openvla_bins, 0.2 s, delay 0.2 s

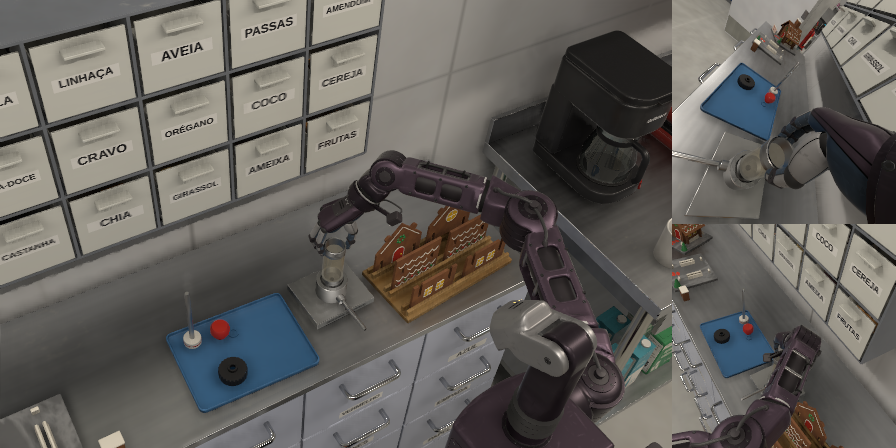R -4 44 1545, -6 68 73, -97 13 -20, 37, tips 12 13 104, 20 63 106, 5 62 106, -9 34 55, -18 33 49. Base. Camera 1322, 6 -68 -73

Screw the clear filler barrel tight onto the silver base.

128 129 128 124 175 178 66 128 128 128 128 127 128 128 127 128 128 128 127 128 128 127 128 128 128
